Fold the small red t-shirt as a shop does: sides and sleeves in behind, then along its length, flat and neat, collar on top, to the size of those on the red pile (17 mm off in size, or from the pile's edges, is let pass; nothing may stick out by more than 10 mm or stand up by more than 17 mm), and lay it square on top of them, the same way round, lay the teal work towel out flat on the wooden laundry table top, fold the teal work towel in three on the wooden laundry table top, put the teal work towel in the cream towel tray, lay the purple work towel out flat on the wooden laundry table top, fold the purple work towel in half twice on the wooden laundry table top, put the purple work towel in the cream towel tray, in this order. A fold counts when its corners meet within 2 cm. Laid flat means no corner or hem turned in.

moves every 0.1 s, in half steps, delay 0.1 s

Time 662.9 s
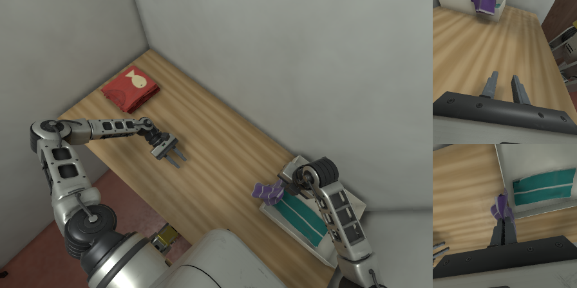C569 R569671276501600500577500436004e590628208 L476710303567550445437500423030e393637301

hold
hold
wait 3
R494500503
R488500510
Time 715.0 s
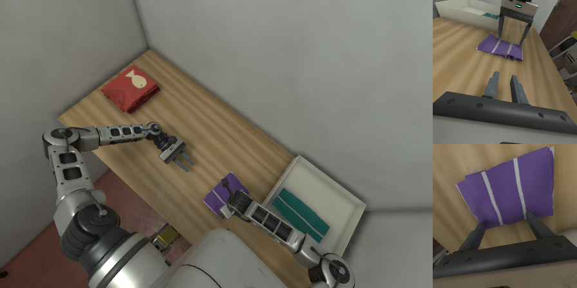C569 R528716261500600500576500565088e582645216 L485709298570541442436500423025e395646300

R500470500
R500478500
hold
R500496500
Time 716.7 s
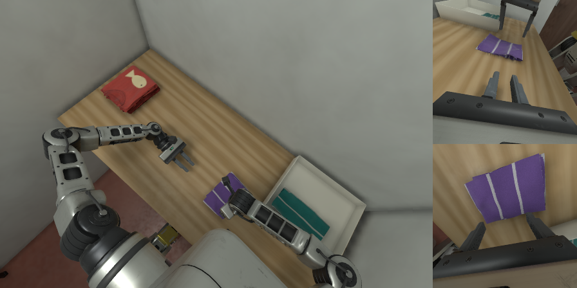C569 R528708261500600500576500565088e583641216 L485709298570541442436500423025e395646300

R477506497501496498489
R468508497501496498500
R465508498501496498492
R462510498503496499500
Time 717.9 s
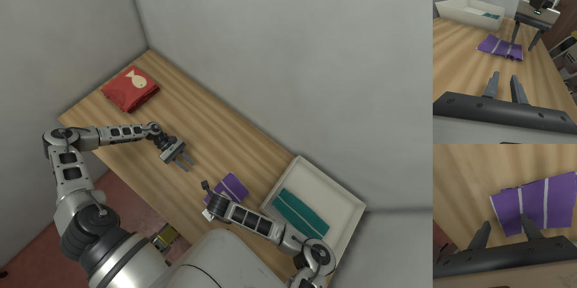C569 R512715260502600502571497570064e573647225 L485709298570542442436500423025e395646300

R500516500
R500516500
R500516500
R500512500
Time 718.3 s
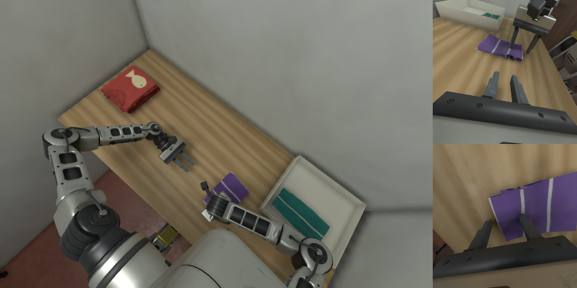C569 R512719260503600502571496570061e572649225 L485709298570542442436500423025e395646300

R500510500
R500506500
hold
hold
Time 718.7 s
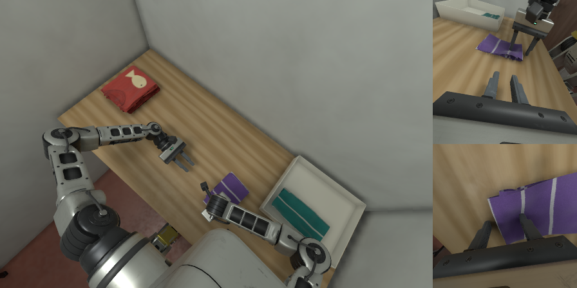C569 R512721260503600502571496571061e572650224 L485709298570541442436500423025e395646300

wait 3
R500502500
hold
R500504500
hold
hold
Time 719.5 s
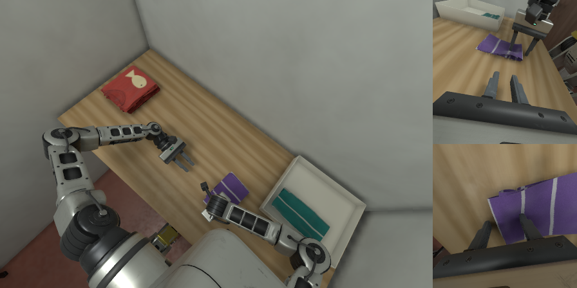C569 R512721260503600502571496571061e572650224 L485709298570541442436500423025e395646300

R503502504
R504502505500500500495
R504502505
R505502503499500502495
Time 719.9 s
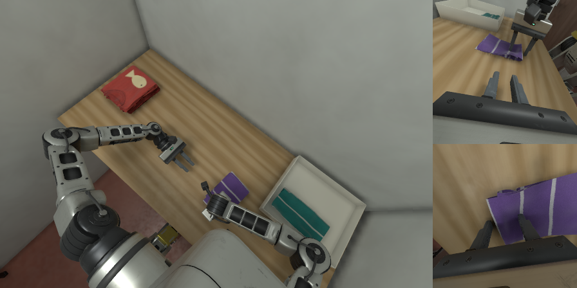C569 R512721260503600502571496571056e572650224 L485709298570542442436500423025e395646300

R506502505
R504502505500502500495
R504502505
R505502503500500500495
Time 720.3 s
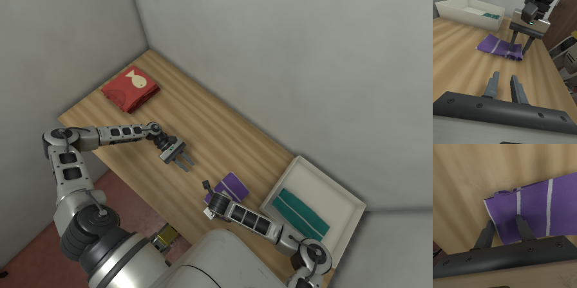C569 R513721261503600503571496570046e572650224 L485709298570542442436500423025e395646300

R506502505
R506502505500500500495
R506502505
R504502505500500500495
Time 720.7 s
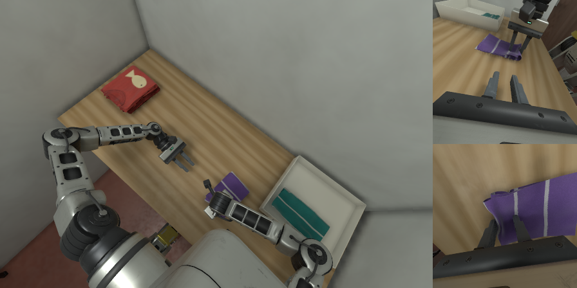C569 R514721262503600503571496570035e572650224 L485709298570541442436500423025e395646300

R506502505
R506504505500500500495
R506504505
R506504505500500500495
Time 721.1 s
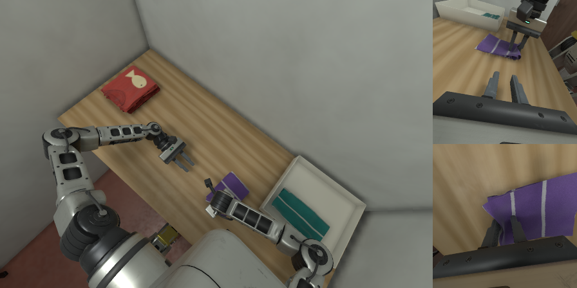C569 R515721263503600503571496570026e572649224 L485709298570541442436500423025e395646300

R506504505
R507502504500500500495
R507504504
R504504505500500500495
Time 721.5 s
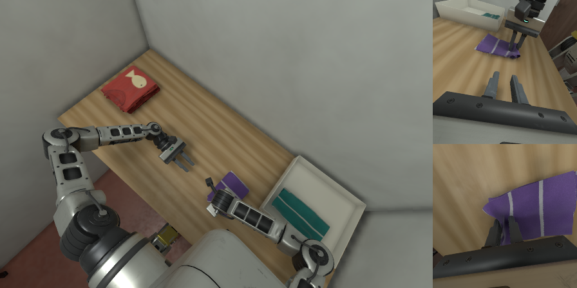C569 R516721264503600503571496570017e573649224 L485709298570541442436500423025e395646300

R504504502
R504504502498500499496
hold
R502506501500502500497
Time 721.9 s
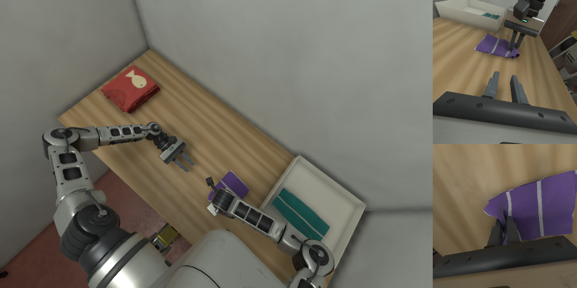C569 R517721264503600503571496571010e573649224 L485709298570542442436500423025e395646300

hold
R503504499
hold
R502504501500500500497
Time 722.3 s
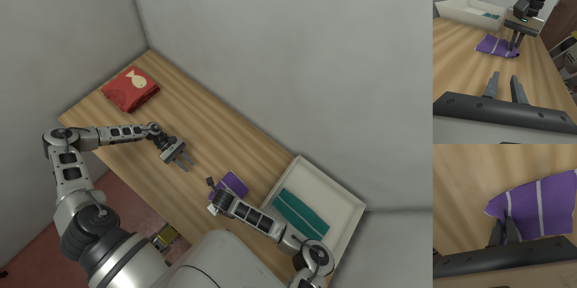C569 R517721264503600503571496570008e573649224 L485709298570542442436500423025e395646300

hold
hold
R502504501
hold
hold
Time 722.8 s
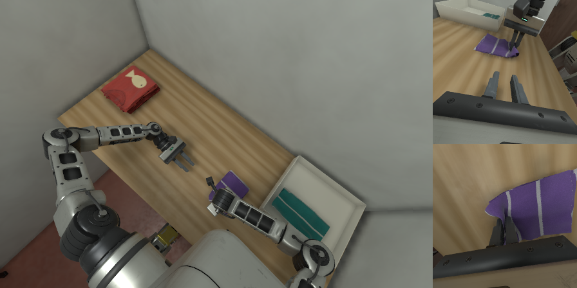C569 R517720265503600503571496570006e573649224 L485709298570542442436500423025e395646300

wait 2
R504496502
R507486504497500501500
R508480506
R509474509499500502500
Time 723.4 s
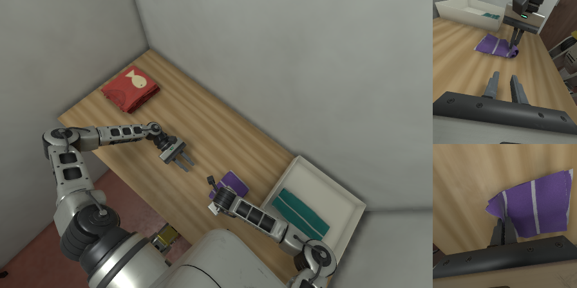C569 R518718265502600502571497570004e573648224 L485709298570541442436500423025e395646300

R510468512
R510466512499500502497
R511464513497500501500
R517464516
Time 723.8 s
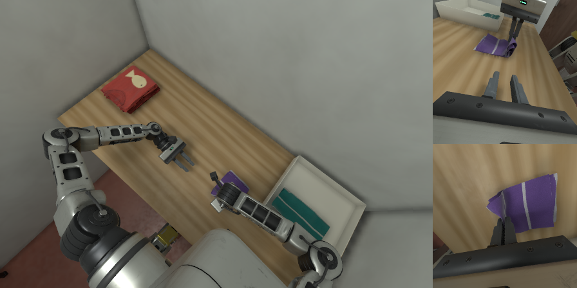C569 R520711268501600501571498570003e575644224 L485709298570541442436500423025e395646300

R519464519499500502505
R520462522
R523460526
R525460526
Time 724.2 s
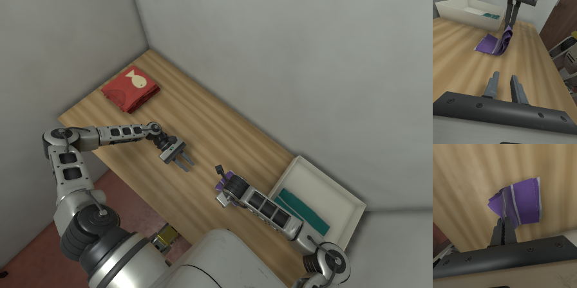C569 R523704271500600500571500570003e576640224 L485709298570542442436500423025e395646300

R525460526497502501500
R526460527
R526460527
R527460526501502498500
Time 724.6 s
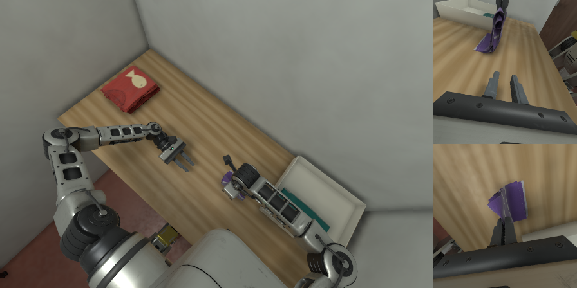C569 R529694278500600499572501570003e577635224 L485709298570542442436500423025e395646300

R527460526500504500500
R527460526500506500500
R526462523500506500500
R525464517500508500500
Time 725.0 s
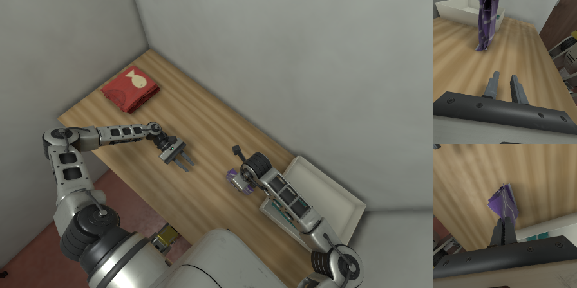C569 R535687283500600499573501568003e577630225 L485709298570541442436500423025e395646300

R525466513501510498500
R527466509501512498500
R527468505500514500500
R526470502500516500500
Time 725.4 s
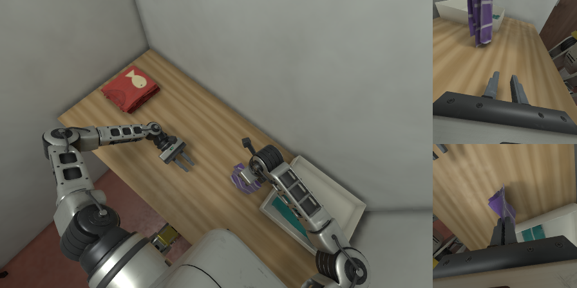C569 R540679286500600500578500562003e578626225 L485709298570541442436500423025e395646300

R524472501500516500500
R523476499500516500500
R520480497500514500500
R516482499500512500500
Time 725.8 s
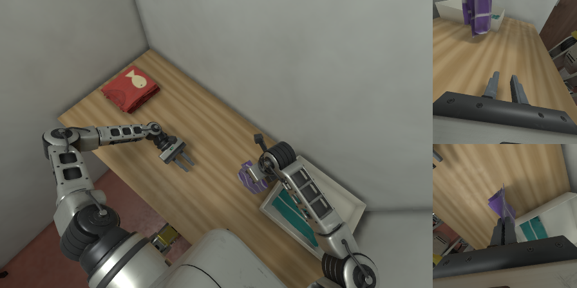C569 R546672286500600499586500551003e579623223 L485709298570541442436500423025e395646300

R509490500500508500500
hold
hold
hold
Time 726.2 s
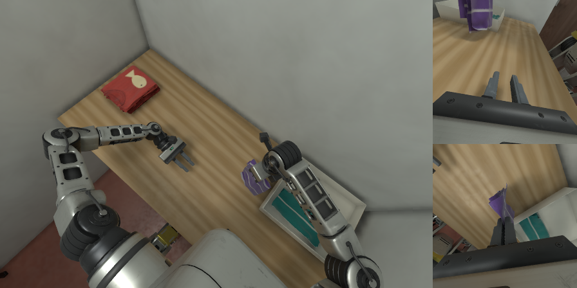C569 R548670286500600500588500548003e580622222 L485709298570541442436500423025e395646300

hold
hold
hold
hold
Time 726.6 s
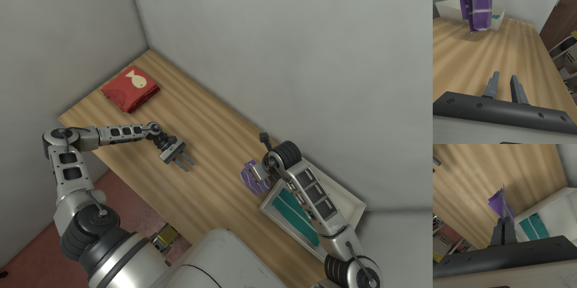C569 R548671286500600500588500548003e580622222 L485709298570541442436500423025e395646300

hold
hold
hold
hold
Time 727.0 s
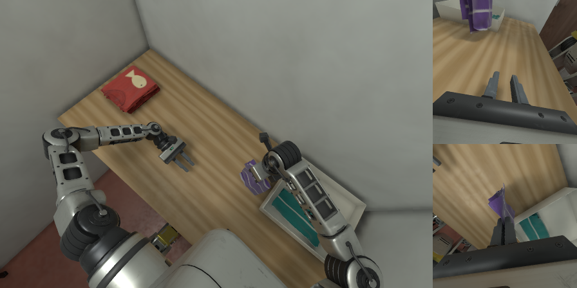C569 R548671286500600500588500548003e580622222 L485709298570541442436500423025e395646300

hold
hold
hold
hold
R502492501500496500500
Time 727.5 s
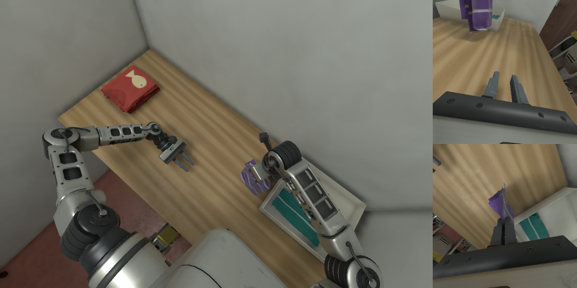C569 R548671286500600500588500548003e580622222 L485709298570542442436500423025e395646300

R505486503500492500500
R507482504500488500500
R507482504500486500500
R507480504500486500500
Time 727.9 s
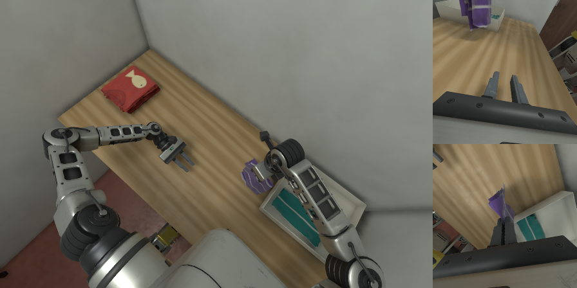C569 R549668286500600499584500554003e580621222 L485709298570541442436500423025e395646300

R509478505500486500500
R509478505500486500500
R509480505500484500500
R511480506500482500500
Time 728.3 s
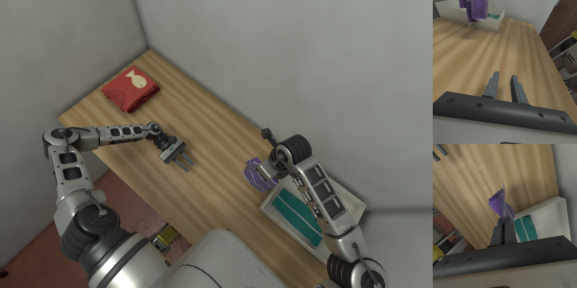C569 R551663287500600499578501562003e580618222 L485709298570541442436500423025e395646300

R513480505502482501500
R513482505502480501500
R514486503500480500500
R516488504501478498500
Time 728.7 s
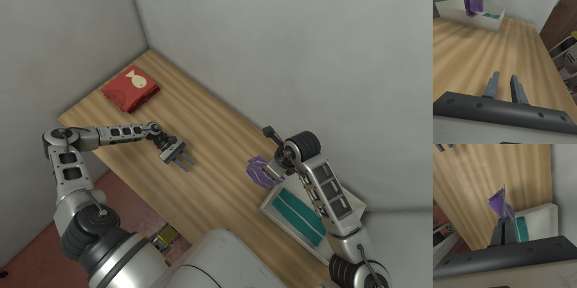C569 R553659288499600500570500572003e579616222 L485709298570542442436500423025e395646300

R518490505501478498500
R519490503501478498500
R519490503501476498500
R521490502501476498500
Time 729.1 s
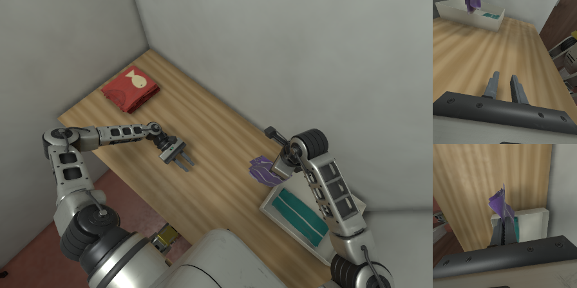C569 R557657289501600501555499584003e580615222 L485709298570541442436500423025e395646300

R524490501501476498500
R526492502501474498500
R526494502501474498500
R527494501501474498500
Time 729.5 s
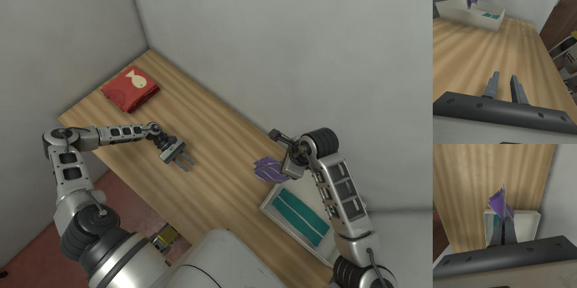C569 R562655289502600502538498593003e580614221 L485709298570542442436500423025e395646300

R527494501504474497500
R527496501504474497500
R530498500502474496500
R531500501501472498500
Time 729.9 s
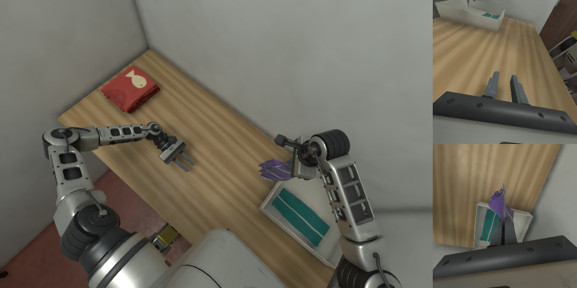C569 R568654290503600504519496598003e582614219 L485709298570541442436500423025e395646300

R531500501501472498500
R532500499502472496500
R533500497501474494500
R535500498500474496500
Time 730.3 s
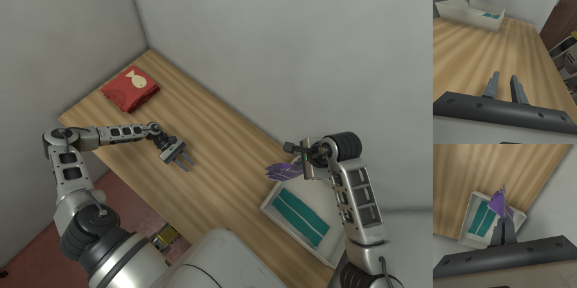C569 R574654290504600505500495600003e583614217 L485709298570541442436500423025e395646300

R535500498502472496500
R536500496502472496500
R536500496500474496500
R535500498501474494500
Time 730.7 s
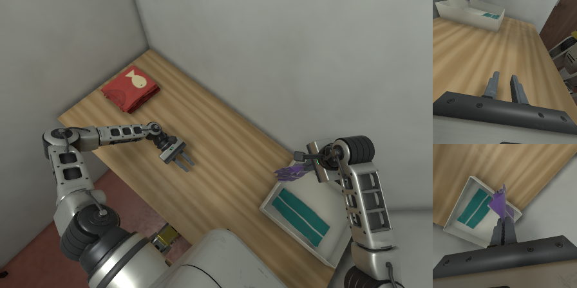C569 R583654289506600507477494597003e585614215 L485709298570542442436500423025e395646300

R535500498503474495500
R535500498502474496500
R533500497500476496500
R532502499501476494500
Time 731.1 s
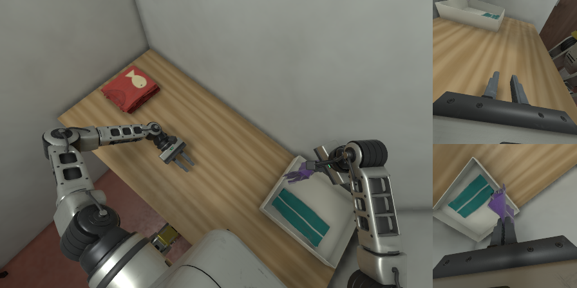C569 R591654288508599510458494591003e586614213 L485709298570542442436500423025e395646300

R532502499501474494500
R534508500499472493500
R534512500499472493500
R532516499499474493500
